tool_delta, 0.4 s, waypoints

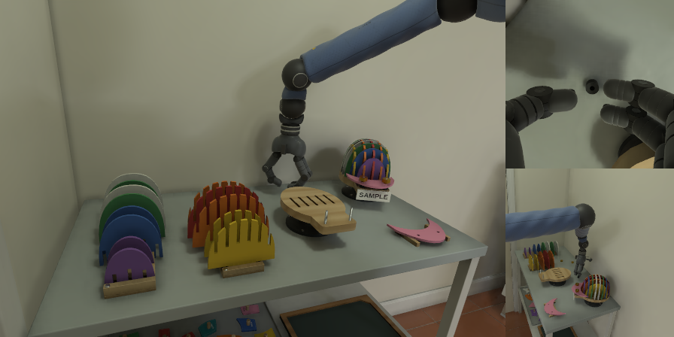R 125 374 939, 0 100 -1, 89 0 -45, 25, tips 0 -25 159, 15 23 160, -15 23 159. Camera 1216, 2 32 95, 100 -5 0

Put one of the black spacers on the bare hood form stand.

R498500539501500500500t500500499i500501500m500500500
